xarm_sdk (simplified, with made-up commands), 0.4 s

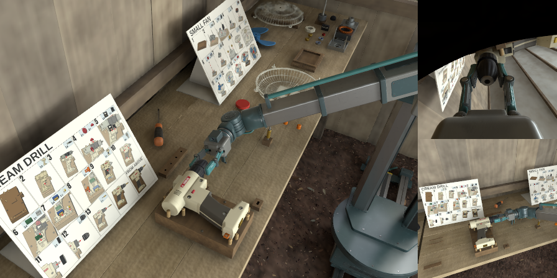R 621 -632 72, 100 0 -1, 0 97 24, 39. Base. Camera 1345 -275 920, -67 -31 -67, -46 89 5
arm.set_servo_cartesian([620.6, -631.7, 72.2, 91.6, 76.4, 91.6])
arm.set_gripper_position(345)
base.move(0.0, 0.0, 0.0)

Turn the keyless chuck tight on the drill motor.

arm.set_servo_cartesian([620.5, -631.6, 73.3, 90.2, 14.8, 90.2])
arm.set_gripper_position(0)
base.move(0.1, 0.0, 0.0)
